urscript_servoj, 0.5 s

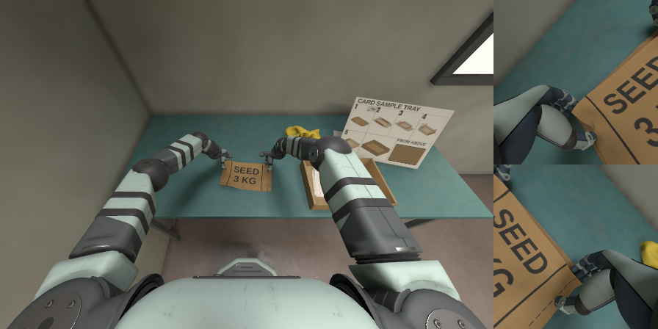R joints 92 -3 9 52 1 -23 3, 608 -109 838, -36 15 -92, 93 5 -35, 45, tips 13 11 104, 17 69 105, 3 68 105, -11 69 102. L joints 74 14 82 42 45 4 -64, 625 109 839, -25 -15 -96, -97 10 24, 46, tips 13 -10 104, 17 -68 105, 4 -68 106, -10 -69 102. Torso joints 825. Base. Head 0 55. Camera 130 0 1547, 57 0 -82, 0 -100 0
servoj([1.6071, -0.0448, 0.1604, 0.9076, 0.0154, -0.4049, 0.0510]) # right
rq_move(112) # right
set_thumb([0.013, 0.011, 0.104]) # right
set_index([0.017, 0.069, 0.105]) # right
set_middle([0.003, 0.068, 0.105]) # right
set_ring([-0.011, 0.069, 0.102]) # right
servoj([1.2860, 0.2397, 1.4383, 0.7369, 0.7913, 0.0635, -1.1109]) # left
rq_move(111) # left
set_thumb([0.013, -0.010, 0.104]) # left
set_index([0.017, -0.068, 0.105]) # left
set_middle([0.004, -0.068, 0.106]) # left
set_ring([-0.010, -0.069, 0.102]) # left
set_torso([0.825])
set_base([0.000, 0.000, 0.0000])
set_head([0.0000, 0.9590])

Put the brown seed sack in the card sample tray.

servoj([1.8060, 0.0555, 0.1327, 1.1338, -0.0364, -0.3825, -0.0003]) # right
set_index([0.017, 0.068, 0.105]) # right
set_middle([0.004, 0.069, 0.104]) # right
servoj([1.3925, 0.4400, 1.4609, 0.9990, 0.8793, 0.0839, -1.0689]) # left
rq_move(110) # left
